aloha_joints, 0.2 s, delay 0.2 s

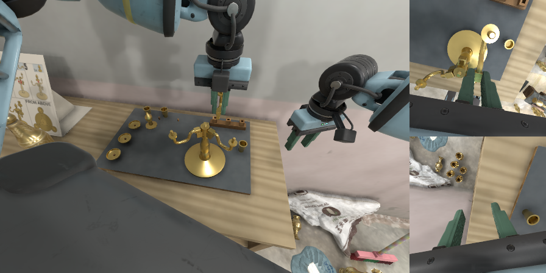R joints 121 22 -97 85 -83 87 -156, 542 -92 128, -1 0 -100, -63 78 0, 45. L joints 152 29 -118 103 -59 77 78, 471 136 233, 0 0 -100, 28 -96 0, 12. Torso joints 426. Base. Head 26 50. Camera 173 33 491, 58 28 -76, 43 -90 0
[2.654, 0.514, -2.052, 1.798, -1.038, 1.349, 1.369, 0.11, 2.113, 0.386, -1.689, 1.485, -1.452, 1.511, -2.731, 0.41, 0.426, 0.000, 0.000, 0.000, 0.449, 0.869]

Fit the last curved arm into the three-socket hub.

[2.647, 0.556, -2.051, 1.833, -1.063, 1.352, 1.369, 0.00, 2.111, 0.385, -1.690, 1.485, -1.452, 1.511, -2.731, 0.41, 0.427, 0.000, 0.000, 0.000, 0.448, 0.869]
